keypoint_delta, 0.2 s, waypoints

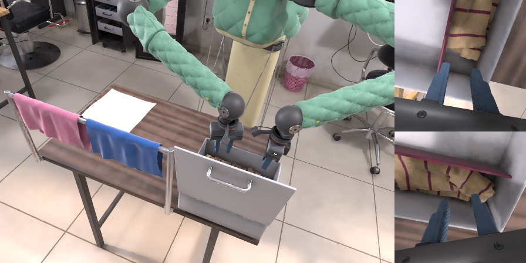R 168 767 713, 2 100 2, -100 3 -7, 32. L 314 751 651, -9 100 3, 32 0 95, 30. Camera 1653, 7 69 72, 100 -10 0

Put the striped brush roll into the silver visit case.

R506510496500500493500499511 L503502500497499501495499501
